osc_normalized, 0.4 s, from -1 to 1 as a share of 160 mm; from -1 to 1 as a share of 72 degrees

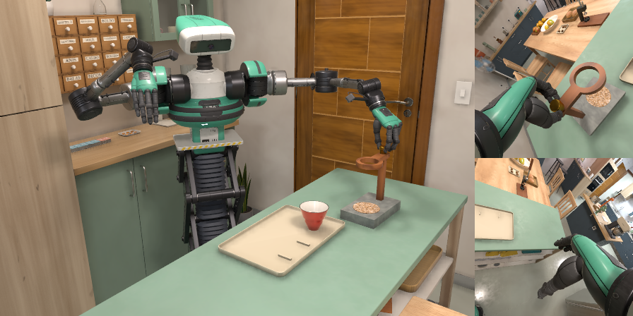R 465 -245 396, 0 0 -100, 100 0 0, 96, tips 15 -12 123, 21 106 124, 4 106 125, -13 107 122, -28 104 102. L 523 525 230, 0 1 -100, -98 -21 0, 22, tips 16 -28 124, 24 -65 125, 6 -64 124, -10 -40 60, -21 -40 54. Base. Camera 1775 -295 674, -92 22 -31, 24 97 -3

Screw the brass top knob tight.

[0.000, 0.000, 0.000, 0.000, 0.000, 0.000, -1.00, 0.000, 0.000, 0.000, 0.000, 0.000, 0.000, 0.000, 0.000, 0.000, 0.000, 0.000, 0.000, 0.000, 0.000, 0.000, 0.000, 0.000, 0.000, 0.005, 0.001, -0.520, 0.86, 0.000, 0.000, 0.000, 0.000, 0.000, 0.000, 0.000, 0.000, 0.000, 0.001, -0.007, -0.018, -0.002, -0.007, -0.008, 0.000, 0.000, 0.000]
